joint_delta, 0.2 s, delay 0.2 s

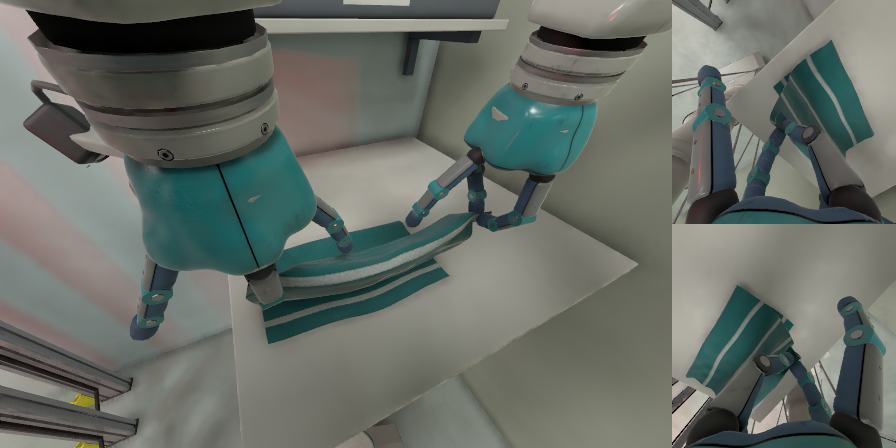R joints 77 56 -87 131 -111 79 87, 349 -191 136, 15 -5 -99, -98 -12 -14, 0, tips 0 5 119, 75 0 121, 0 18 119, -76 0 121. L joints 90 24 -90 125 -105 81 144, 272 38 142, 13 3 -99, 91 39 13, 0, tips 0 6 125, 83 0 119, 0 -7 124, -75 0 122. Torso joints 497. Base. Head -6 42. Camera 160 -8 297, 74 -8 -67, -10 -99 0

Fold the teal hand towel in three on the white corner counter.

R528493561454552539453500t500519483i500500501m500473482r500500501 L542552534487553511437501t500469475i501500500m500539462r500500500 T503 B500500500
